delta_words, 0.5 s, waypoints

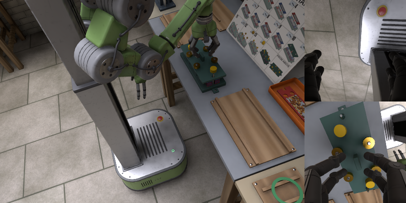R 112 681 767, 1 100 0, -100 1 -1, 34, tips 18 -25 147, 18 25 147, -18 25 147, -18 -25 147. L -251 1076 952, -27 96 5, 28 12 -95, 126, tips 18 74 147, 18 -74 147, -18 -74 147, -18 74 147. Base. Camera 1601, -12 78 61, 99 15 0

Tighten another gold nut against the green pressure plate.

R left 28 away 11 ccw 61 open 1t500500500i500500500m500500500r500500500 L right 0 B500500500
